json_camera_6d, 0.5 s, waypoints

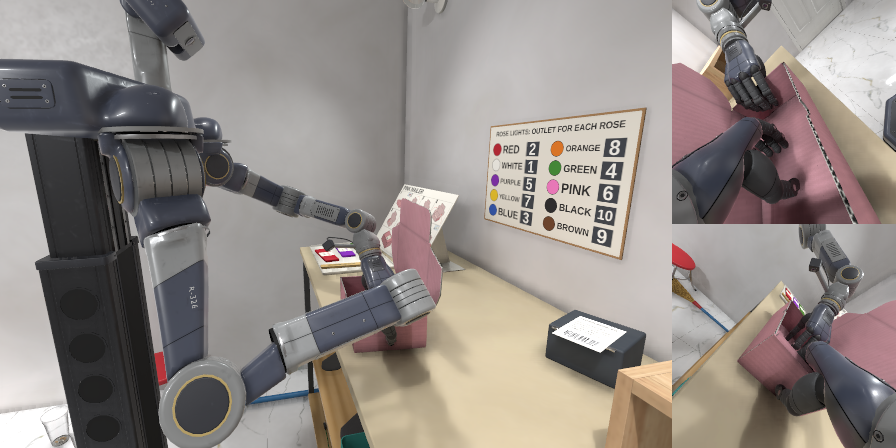R 112 241 711, 19 86 48, -18 -45 87, 5, tips 15 41 122, 20 61 124, 4 61 124, -12 62 121, -28 64 109. L 102 222 851, 11 97 22, -24 -19 95, 47, tips 14 -15 124, 21 -77 125, 4 -78 125, -13 -78 121, -27 -80 109. Base. Camera 414, -2 -98 -21
{"right": {"position": [0.112, 0.241, 0.711], "rotation": [-0.966, 0.250, -0.066, -0.177, -0.451, 0.875], "gripper": 0.005, "thumb": [0.015, 0.041, 0.122], "index": [0.020, 0.061, 0.124], "middle": [0.004, 0.061, 0.124], "ring": [-0.012, 0.062, 0.121], "little": [-0.028, 0.064, 0.109]}, "left": {"position": [0.102, 0.222, 0.851], "rotation": [-0.964, 0.156, -0.216, -0.244, -0.193, 0.950], "gripper": 0.047, "thumb": [0.014, -0.015, 0.124], "index": [0.021, -0.077, 0.125], "middle": [0.004, -0.078, 0.125], "ring": [-0.013, -0.078, 0.121], "little": [-0.027, -0.080, 0.109]}, "base": [0.000, 0.000, 0.000]}

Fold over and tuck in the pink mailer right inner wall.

{"right": {"position": [0.112, 0.240, 0.713], "rotation": [-0.966, 0.251, -0.057, -0.129, -0.280, 0.951], "gripper": 0.000, "thumb": [0.019, 0.068, 0.108], "index": [0.020, 0.045, 0.117], "middle": [0.005, 0.052, 0.120], "ring": [-0.011, 0.055, 0.118], "little": [-0.027, 0.060, 0.108]}, "left": {"position": [0.102, 0.235, 0.858], "rotation": [-0.965, 0.155, -0.212, -0.242, -0.210, 0.947], "gripper": 0.057, "thumb": [0.015, -0.009, 0.125], "index": [0.021, -0.083, 0.126], "middle": [0.004, -0.078, 0.125], "ring": [-0.013, -0.078, 0.121], "little": [-0.028, -0.080, 0.110]}, "base": [0.000, 0.000, 0.000]}
